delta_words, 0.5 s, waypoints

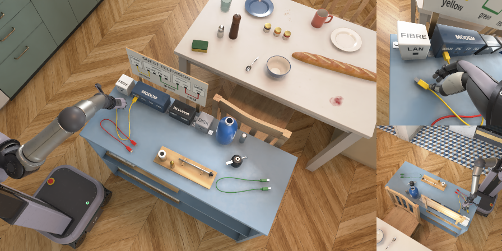R -343 1311 726, -31 92 25, 94 25 25, 12, tips 13 27 105, 20 52 105, 5 52 105, -8 34 55. Base. Camera 1352, 1 91 42, 100 -1 0

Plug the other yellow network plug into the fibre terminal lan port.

R left 5 down 23 away 14 tipnear 8 ccw 2 tipleft 6 open 1t500500500i500500500m500501501r500500501
